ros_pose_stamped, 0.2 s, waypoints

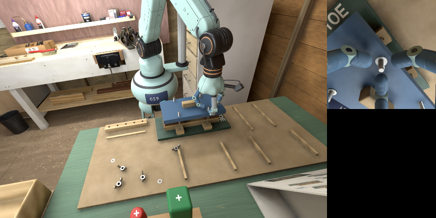R 456 190 130, 0 0 -100, 39 -92 0, 27, tips 0 -21 133, 19 11 133, -18 10 133. Base. Camera 918 -15 522, -79 4 -61, 14 98 -11
pose: {position: {x: 0.4560, y: 0.1899, z: 0.1298}, orientation: {x: -0.980, y: -0.197, z: 0.000, w: 0.000}}
gripper: {position: 0.0266}
thumb: {thumb_x: 0.0000, thumb_y: -0.0213, thumb_z: 0.1326}
index: {index_x: 0.0185, index_y: 0.0109, index_z: 0.1327}
middle: {middle_x: -0.0183, middle_y: 0.0105, middle_z: 0.1326}
base: {forward: 0.0000, left: 0.0000, turn_left: 0.000}

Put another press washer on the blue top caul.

pose: {position: {x: 0.4819, y: 0.1557, z: 0.1513}, orientation: {x: -0.980, y: -0.197, z: 0.000, w: 0.000}}
gripper: {position: 0.0267}
thumb: {thumb_x: 0.0000, thumb_y: -0.0215, thumb_z: 0.1326}
index: {index_x: 0.0186, index_y: 0.0110, index_z: 0.1327}
middle: {middle_x: -0.0186, middle_y: 0.0101, middle_z: 0.1325}
base: {forward: 0.0000, left: 0.0004, turn_left: 0.000}
